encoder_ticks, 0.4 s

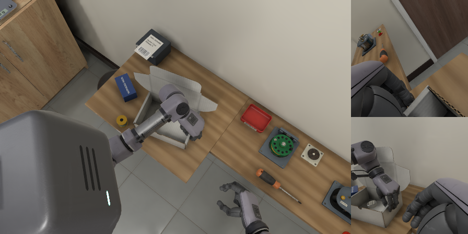R joints 7 14 113 68 -87 -4, 440 -132 212, -30 61 -74, 81 57 14, 30, tips 15 24 124, 22 69 125, 5 69 125, -11 40 66, -27 38 60. L joints 20 -6 81 30 -89 -71, 516 122 68, 1 0 -100, -26 97 -1, 4, tips 17 -35 124, 21 -57 125, 5 -53 125, -12 -42 56, -28 -39 51. Torso joints 556. Base. Camera 259 -103 1132, 23 28 -93, 80 -60 1
2126,2204,3333,2826,1056,2008,30,15,24,124,22,69,125,5,69,125,-11,40,66,-27,38,60,2276,1977,2971,2385,1033,1245,4,17,-35,124,21,-57,125,5,-53,125,-12,-42,56,-28,-39,51,556,0,0,2048

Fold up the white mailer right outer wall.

2126,2203,3333,2825,1056,2007,29,15,25,124,22,69,125,5,69,125,-11,40,65,-27,38,59,2277,1975,2972,2390,1001,1213,0,15,-50,118,20,-46,122,5,-49,122,-12,-43,56,-28,-40,51,556,0,0,2048
